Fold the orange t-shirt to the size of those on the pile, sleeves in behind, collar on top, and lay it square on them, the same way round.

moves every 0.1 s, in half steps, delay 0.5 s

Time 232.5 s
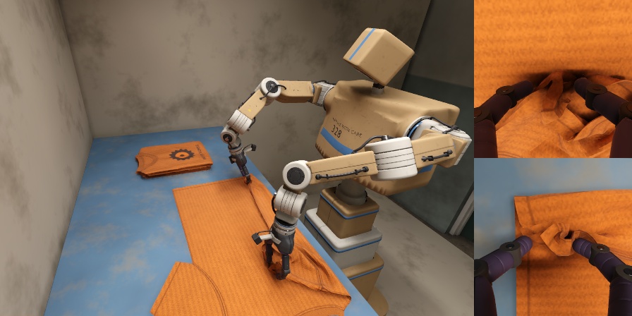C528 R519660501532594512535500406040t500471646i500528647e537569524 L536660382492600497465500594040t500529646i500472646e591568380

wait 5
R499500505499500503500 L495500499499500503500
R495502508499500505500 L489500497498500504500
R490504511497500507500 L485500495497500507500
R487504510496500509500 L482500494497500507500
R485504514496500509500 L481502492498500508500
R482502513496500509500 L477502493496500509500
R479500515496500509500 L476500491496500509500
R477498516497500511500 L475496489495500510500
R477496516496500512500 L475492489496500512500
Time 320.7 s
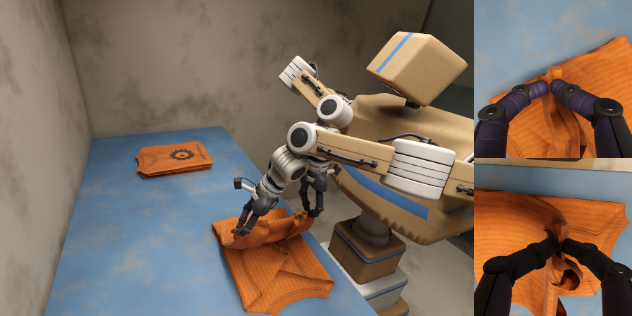C528 R561628404501600498535498406001t500498644i500515645e552541457 L510628385456589507505494600000t500505646i500488646e582557347

R508538481 L508538481508494502500
R506538482 L507538484505496501500
R507538484497500499500e493540485 L507538484505496501500
R505536485495500499500e490548487 L508538486508496502500
R506536487e488552491 L506536487508494502500
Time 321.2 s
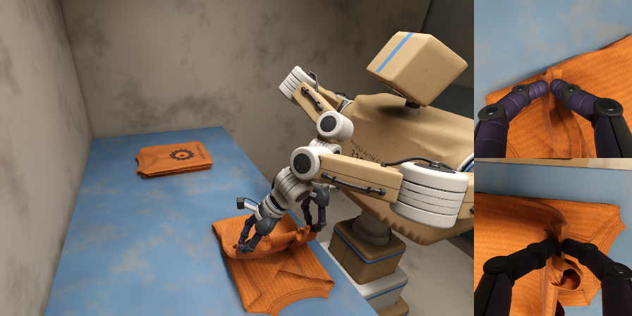C528 R563638399502600495535495406001t500498644i500515645e551548452 L512638379455588511500487599000t500505646i500488646e584563338

R505534490e490550492 L505534490507494500500
R505534492497500499500e494538494 L504532491505496501500
R503530493496500500500e499530494 L503530493505496501500
R503526493e495526499 L504528495505496501500
R502522496e496526498 L502522496505496501500
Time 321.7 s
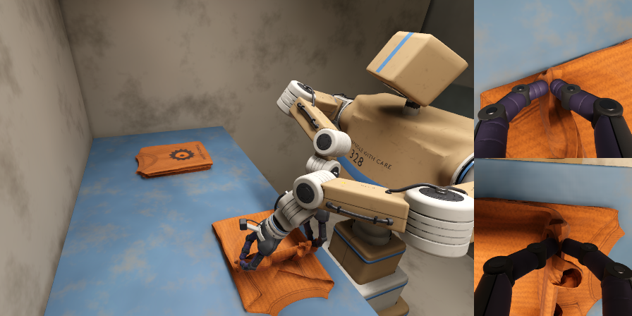C528 R564647394503600493535492407001t500498644i500515645e550558448 L513647375453587515496481598000t500505646i500488646e585571331

R502520499497500499500e496526498 L503520498
R502510499e497516502 L502508499
L501504502501500502500
hold
hold
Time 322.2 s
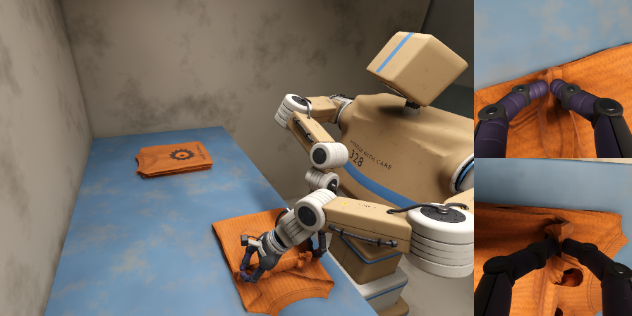C528 R565655392503600491535490407001t500498644i500515645e549566447 L514655373452586517492476597000t500505646i500488646e587577328

hold
hold
hold
hold
hold
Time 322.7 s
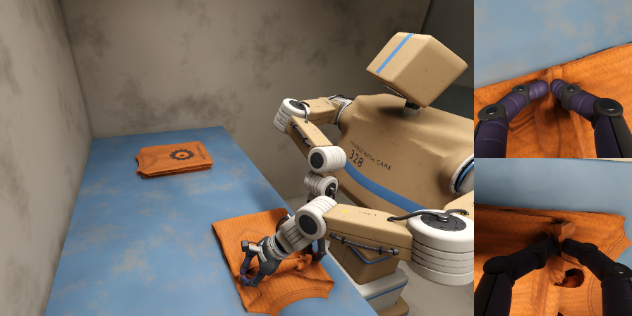C528 R565656392504599490535489407001t500498644i500515645e548568447 L513657373451585518492475597000t500505646i500488646e587578328

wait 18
R503502498 L503500498503500501500
R504502495 L504500495505500501500
R505502492497500499500 L505502490508500502500
R504502491496500498500 L504502488509500504500
R504504491496502498500e497514499 L506502487509500504500
R505504490496502498500e496516498 L507502489509500504500
R505504490495500499500e496516500 L505504490509500504500
R505502492e497516499 L504504491507500503500
Re499506498
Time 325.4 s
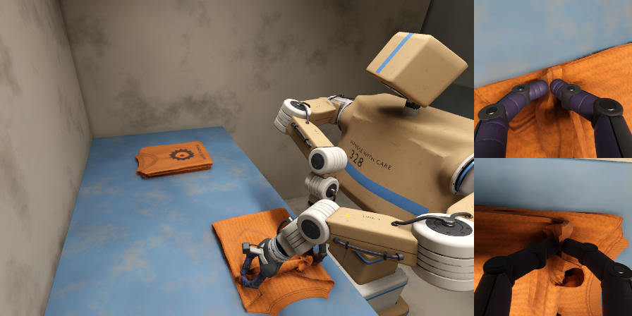C528 R565657390504599489535488407001t500498644i500515645e549569446 L514657372450584522493471595000t500505646i500488646e590580324

hold
R501500502
hold
hold
R501500502
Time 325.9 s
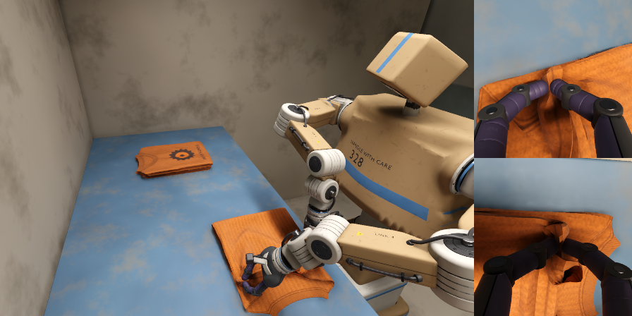C528 R566658388506599486534485407001t500498644i500515645e549572446 L515658369448581528494464593000t500505646i500488646e593582319

Rt500519488i500467481 Lt500477485i500535478
Rt500503496i500483492 Lt500494494i500518491
Rt500481502i500505500 Lt500516500i500493500
Rt500473503i500515502 Lt500525500i500481501
Rt500472502i500520502 Lt500526501i500476502
Rt500484501i500514502 Lt500515501i500484502
Rt500495500i500505501 Lt500504500i500494500
Rt500501500i500501500
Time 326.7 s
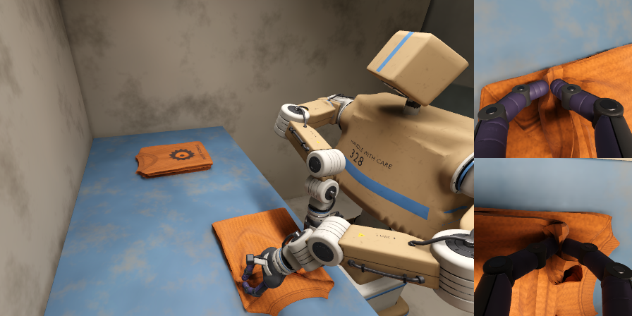C528 R566658388505599486534485407002t500496643i500514645e549572446 L515658369448581528494464593001t500507645i500489645e593581319

Rt500501500i500499500 Lt500498500i500504500
Rt500504499i500493498 Lt500495499i500509498
Rt500506499i500490498 Lt500492498i500513497
Rt500505499i500493499 Lt500494499i500509498
R502500499 L502500499t500504501i500493502
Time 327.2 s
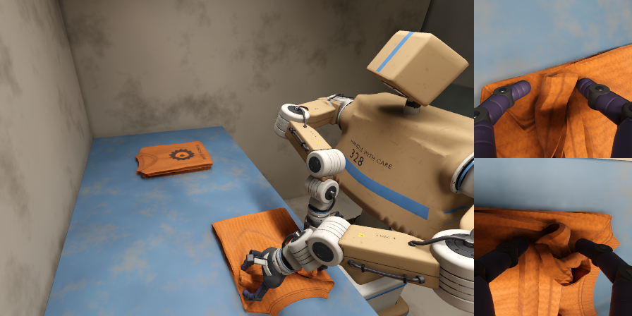C528 R566658388505599486534485407047t500467646i500531647e549572446 L515658369448581528494464593047t500533646i500469647e593581319

R504498495497500499500t500502500 L504500495496500498500t500506502
R506498491495500499500 L505498490492500498500
R505496490495500499500t500500501i500501501 L507494489489500497500
R506494487495500499500 L507492489488500496500i500498500
R507490489493500497500 L507490489487500494500
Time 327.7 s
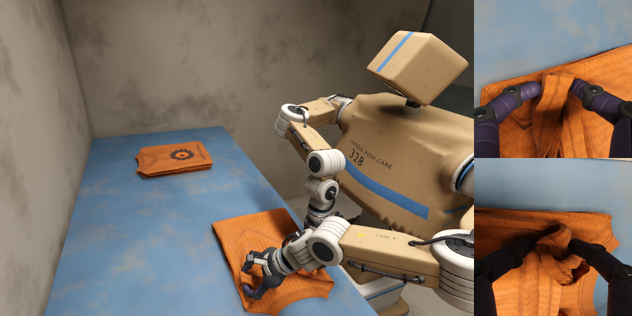C528 R566658387505599486534485407033t500473645i500523645e549572446 L515658369448581528494464593030t500526645i500479645e593581319

R506486491493500497500t500501500 L505486490485500495500
R505480492495500499500t500495500i500507500 L505480490482500494500
R505476492495500499500 L506476491484498493500
R504472495495500499500 L506470494484498493500
R502468499 L503466498484500493500
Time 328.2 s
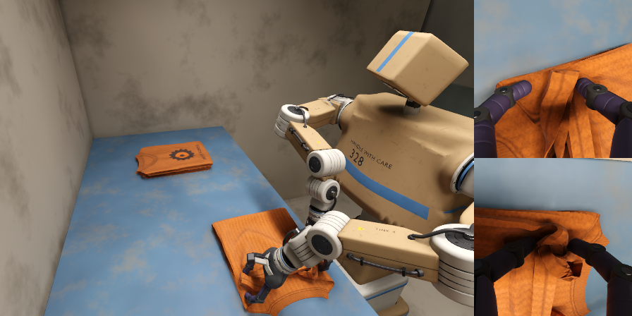C528 R567657384507598481534480408033t500474646i500524646e549573446 L516657365451585520493473596045t500531646i500470647e592578320

R503464501497500499500 L503464501484500496500
R502464503497500499500 L502462503485500495500
R501462506 L502460503485500495500
R500464507 L500462504488500496500
R501468506 L501466506491500496500
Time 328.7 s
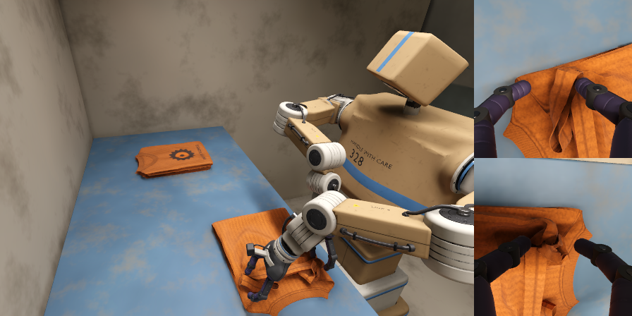C528 R568650382508597477533476409045t500469646i500530646e547570448 L517651363455589508491487599045t500531646i500469647e589571325

R501474506 L501474506493500497500
L501486502
L501496502497500499500
hold
hold
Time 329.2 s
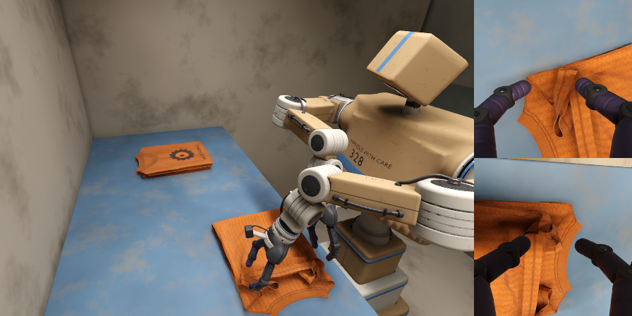C528 R568641383509597476533474409045t500469646i500531646e546565450 L518641363458591498491498600045t500531646i500469647e586563332

R503502501t500505500i500496500 L501502502500498500500t500494500i500505500
R503506501 L499506505
R501508502t500505500i500496500 L497508507500498500500t500494500i500505500
R501508502t500505500i500496500 L495508508500498500500t500494500i500505500
R503510501t500505500i500496500 L496510509500496500500t500494500i500505500
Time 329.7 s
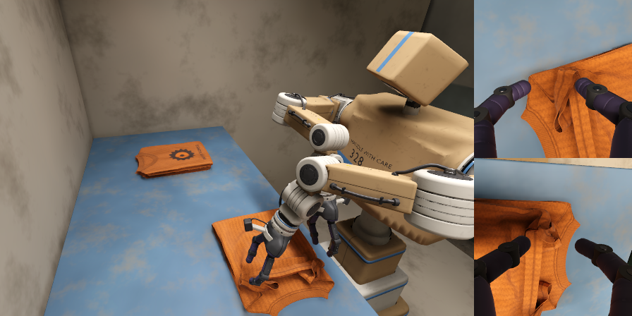C528 R568640384509597476533474409045t500469646i500531646e546564450 L517640363459591496491500600045t500531646i500469647e586562334

R503512501t500505500i500496500 L496510509t500494500i500505500
R503512501t500505500i500496500 L495510508500496500500t500494500i500505500
R503512501t500505500i500496500 L494512509500496500500t500495500i500505500
R503512501t500505500i500496500 L495514510500496500500t500495500i500505500
R503512501t500505500i500496500 L495512510498496501500t500495500i500505500
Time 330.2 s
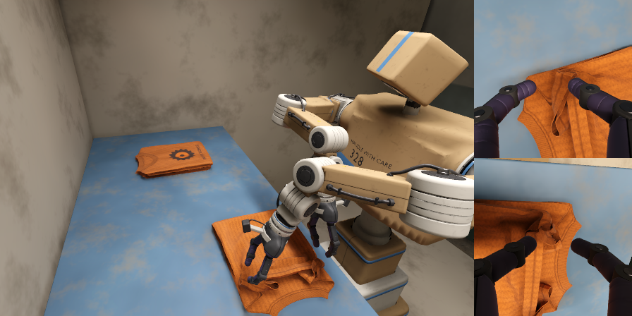C528 R568641383509597476533475409033t500476646i500526646e546565450 L516642365460591496489500599030t500522646i500476647e585563335

R503512501t500505500i500496500 L495510510t500495500i500505500
R503512501499500498500t500505500i500496500 L495510510500496500500t500494500i500505500
R503512501t500505500i500496500 L496510509t500494500i500505500
R501510502t500505500i500496500 L496510509500496500500t500495500i500505500
R501508502t500505500i500496500 L497508507i500506500
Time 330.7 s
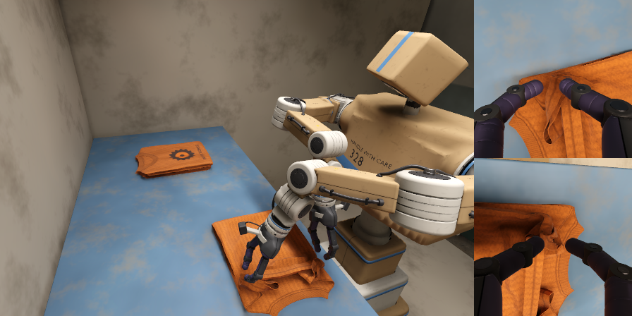C528 R568645383509597476533475409018t500485646i500519646e546567449 L515645367460591494485500599013t500513646i500484647e583565340

R501506502t500505500i500496500 L498506504i500506500
R503504501t500503500i500496500 L499504503t500498499i500502499
Ri500496500 Lt500491496i500512494
Ri500496500 Lt500495498i500506497
Ri500495500 L503498501
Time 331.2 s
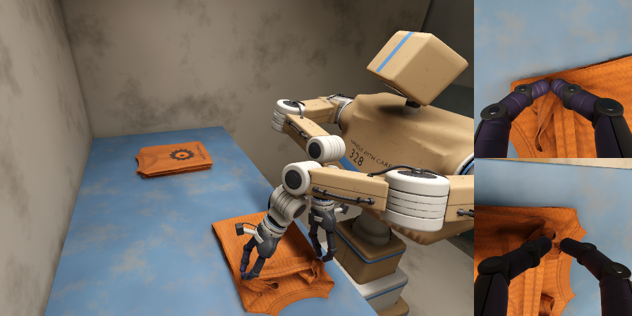C528 R568648383510597476533474409005t500492646i500514646e546570449 L513648369460592493482500598000t500506646i500490647e581567343

Ri500495500
R501504502i500499499 L503502501
R501508502t500505498i500494497 L501508502t500497498i500505498
R501512502t500505498 L501512502
R501512502 L503512501
R503512501t500505498i500493497 L503512501
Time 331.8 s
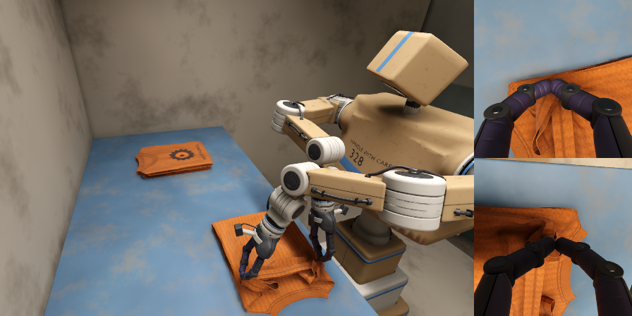C528 R569649383509597476533474409000t500494646i500508647e546570449 L513649369460591493482500598000t500505646i500492647e581568344

R503510501t500516492i500478489 L503512501t500489495i500514493
R501510502t500525485i500465477 L501510502t500479489i500529483
R501512502t500527482i500461473 L501510502t500472482i500538472
R501512502i500462473 L501510502i500539472
R501512502 L503512501
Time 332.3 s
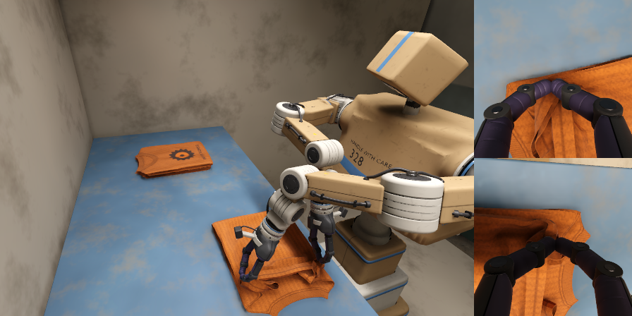C528 R569651383510597476533474409000t500495646i500508646e546572449 L513651369460592493482500598000t500505646i500492647e581570344

R501512502 L503512501
R503512501498500501500 L503512501
R503510501 L501510502
R501510502 L501510502
R501512502 L503510501
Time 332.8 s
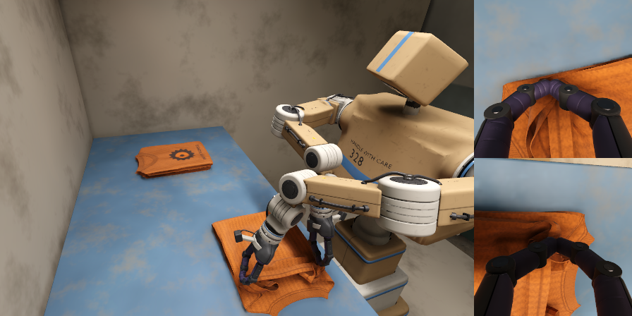C528 R569654383510597476533474409000t500498645i500507646e546573449 L513654369460591493482500598000t500502645i500492646e580571344

R501512502 L503512501
R501512502 L503512501501498502500
R501512502 L501510502
R503512501 L500510500
R503512501 L501512502
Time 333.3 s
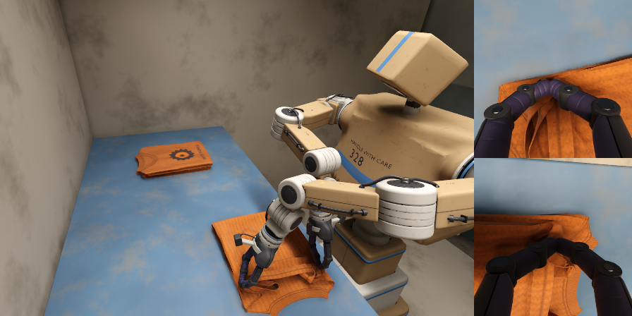C528 R569658383509596475533473410000t500498645i500507646e546576449 L513658369460591493482500598000t500502645i500492646e580573344

R501512502501500502500 L503512501
R501512502 L503510501
R503498501500500500500 L503496501
Rt500524484
hold
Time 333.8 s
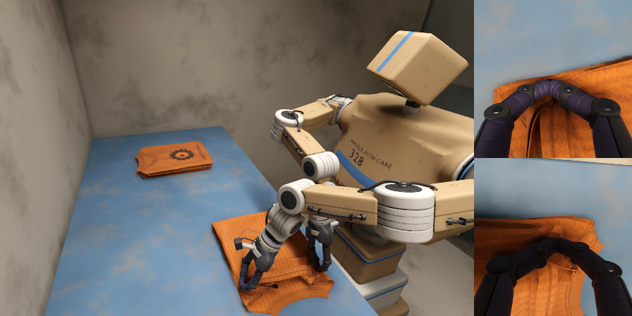C528 R569661383509596475533473410000t500498645i500508646e546578449 L513661369460591493481500598000t500502645i500492646e580576344

hold
R501500502
hold
R501496502501500502500 L502496499
R501488502504500502500 L502488499
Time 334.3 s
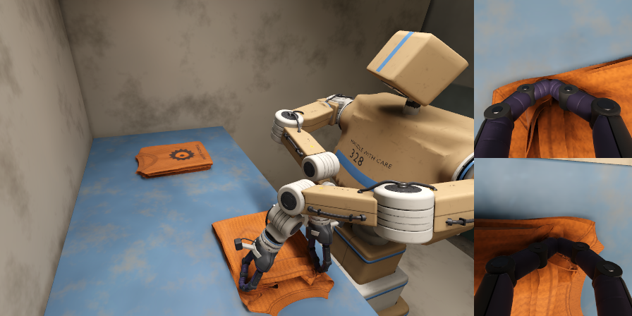C528 R569661383509596475533474410000t500499644i500508646e546578449 L513661369460591493482500598000t500502645i500492646e580576344

R501480502504500502500 L501480502
R500474504505500501500 L500472504
R500472507507500503500 L501470506
R499470510509500504500 L500468507
R498468513508500502500 L498468508
R494468518508500502500e504458500 L498468513499500498500
R493470523509500504500e505450501 L499470517
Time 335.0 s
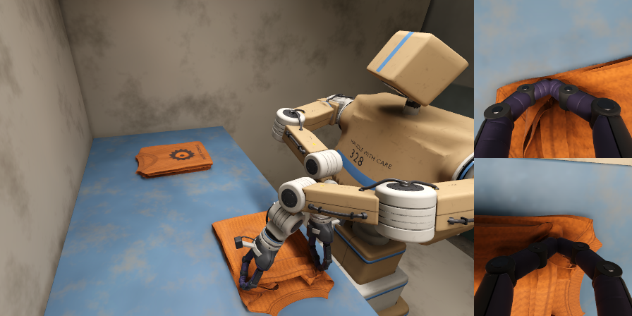C528 R569657384508597478534476409000t500498645i500508646e547575448 L513657369460591493482499598000t500502645i500492646e580573344

R493472527509500504500e507450503 L496470521
R493474530509500504500e502460508 L496476521t500476483
R489476532509500504500t500522485i500464475e499470510 L495476522
R489480532508500502500t500516490i500472483e496480512 L496480524t500480487i500533479
R490482534507500503500t500509494i500481490e491480517 L496482524t500487492i500524486
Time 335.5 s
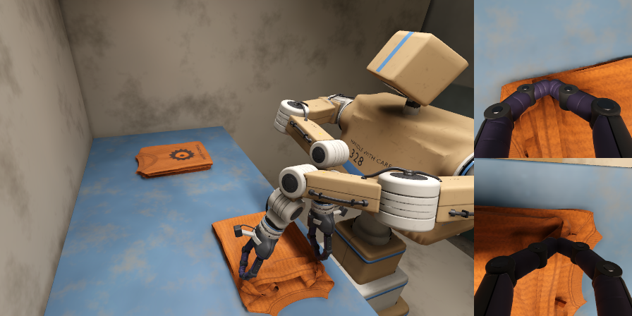C528 R567649387505599485534484407000t500498645i500508646e549566447 L512649372460591493482500598000t500502645i500492646e580569346

R490486534507500503500t500503497i500491495e495476515 L496486524t500494495i500515492
R493488530507500503500t500499499i500499499e498474513 L495486522t500500499i500505498
R495492522505500501500t500499499e499482510 L499490517498502501500t500501499i500502499
R498496513e499492505 L501496509i500501499
L501498502
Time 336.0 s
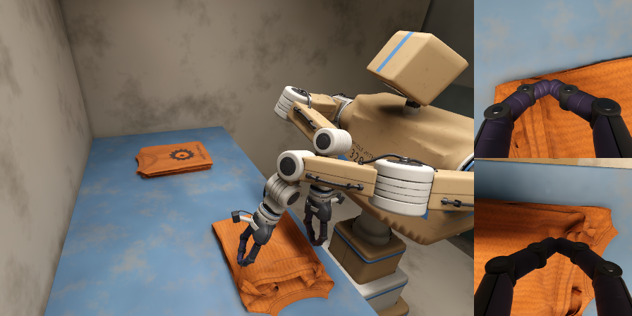C528 R565644395503600491534491407000t500497645i500508646e549559449 L511644377461592493482500598000t500502645i500492646e579566351

hold
Rt500497501i500502501
Rt500498501i500500501
Lt500502501i500500501
Rt500501501i500498501
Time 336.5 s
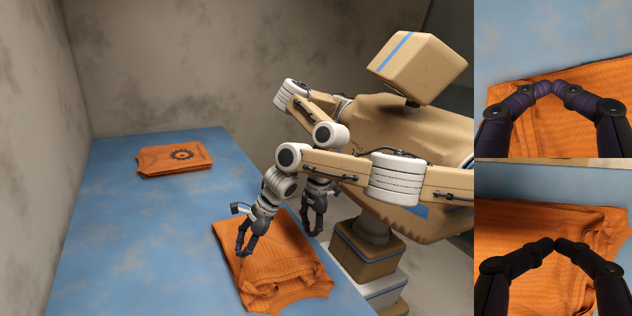C528 R563642400501600495535495406000t500494645i500508646e548554452 L510642380460591492482501598000t500506645i500492646e579565355

Ri500497500 Lt500501501i500501501
Rt500507496i500486493 L502500499t500500499i500504498
Rt500518489i500471482 Lt500488493i500520489
Rt500522486i500467477 Lt500478486i500532477
Rt500515491i500477485 L503498501t500478486i500531477
Rt500508495i500486492 Lt500486492i500522486 B500493500
Rt500501499i500496498 Lt500493496i500513493 B500481500
Rt500498500i500501500 Lt500499499i500504498 B500466500
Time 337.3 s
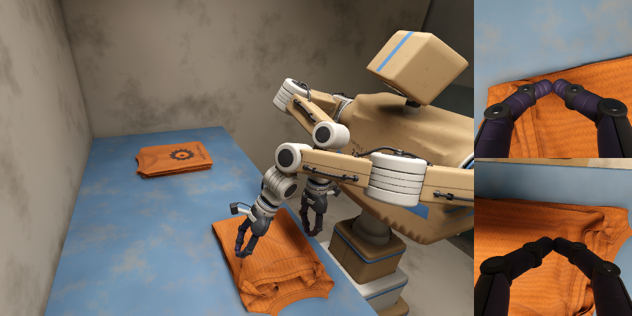C528 R563642400501600495535495406000t500494645i500505645e548554452 L510642380460591492482501598000t500507644i500494645e579565355

Lt500503501i500498501 B500454499
Lt500503501i500497501 B500445499
Rt500504498i500494497 Lt500502500 B500439499
Rt500514493i500479488 Lt500492495i500512493 B500437499
Rt500523486i500468477 Lt500481489i500527482 B501440499
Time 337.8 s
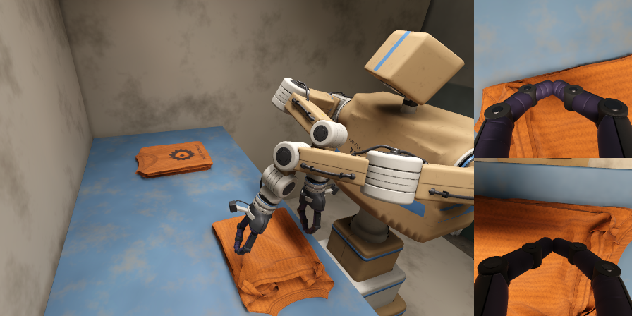C528 R560642407501600496535495406000t500492644i500506645e545554459 L507642386460591492482500598000t500507644i500495645e576565362

Rt500518488i500473481 Lt500476486i500533476 B501447500
Rt500511493i500482489 Lt500483490i500525483 B500456500
Rt500504497i500491495 Lt500490495i500517491 B500468499
Rt500498501i500501501 Lt500497498i500508496 B500484499
Rt500497501i500503502 Lt500503501i500498501
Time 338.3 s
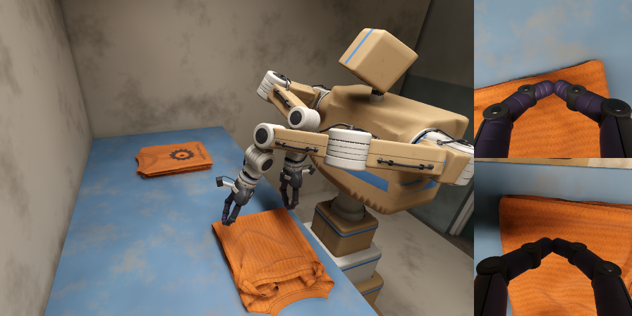C528 R550642436501600495534495406000t500494643i500504644e535554487 L496642416460591492483501598000t500506642i500495643e566565390

Ri500503501 Lt500504501i500496502
Ri500500499
Rt500512494i500483490 Lt500495498i500508496
Rt500522487i500470479 Lt500483491i500524485
Rt500523486i500469477 Lt500476486i500534476
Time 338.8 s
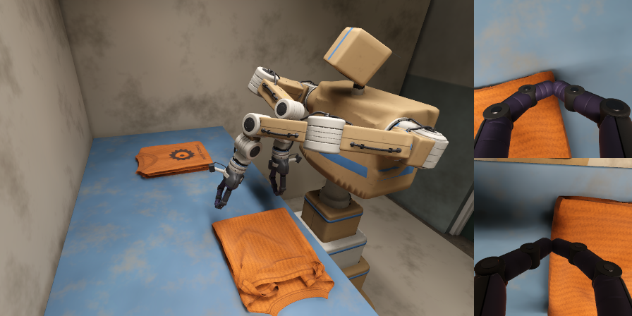C528 R545642449501600495534495406000t500492643i500505645e530554500 L491642429460591492483501599000t500507643i500495644e561565403

Rt500515491i500477485 Lt500481489i500527482
Rt500509495i500486492 Lt500489494i500518490
Rt500502499i500495498 Lt500495498i500509496
Rt500496501i500504502 Lt500502501i500500501
Rt500496501i500504502 Lt500505501i500496502
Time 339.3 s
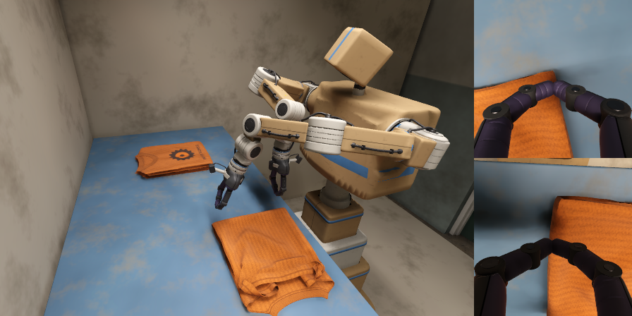C528 R545642448501600495534495406000t500494642i500504643e530554500 L492642428460591492483501599000t500506642i500496643e561565403

hold
Rt500507497i500490495 Lt500500499i500501499
Rt500519491i500474484 Lt500487494i500518490
Rt500524486i500467476 Lt500477488i500531479
Rt500518490i500474483 Lt500479488i500529479
Rt500511494i500482490 Lt500486493i500521487
Rt500504498i500491496 Lt500493496i500512493
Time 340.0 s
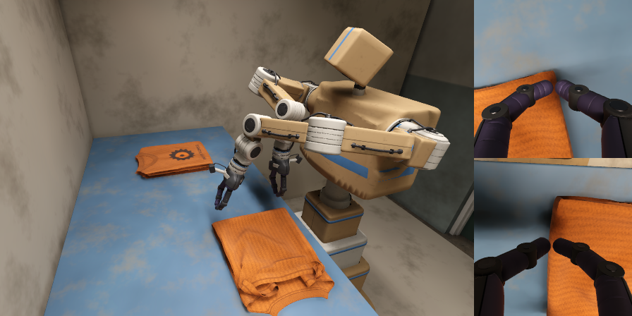C528 R545642448501600495534495406001t500489643i500508645e530554500 L492642428460591492483501599002t500511643i500492645e561565403

Rt500497501i500501501 Lt500500499i500503499
Rt500495501i500504502 Lt500505501i500495502
hold
Rt500500499i500499500 Lt500503501
Rt500513494i500482490 Lt500493497i500510495
Rt500523488i500468478 Lt500482491i500526484
Rt500522488i500470478 Lt500475486i500534476
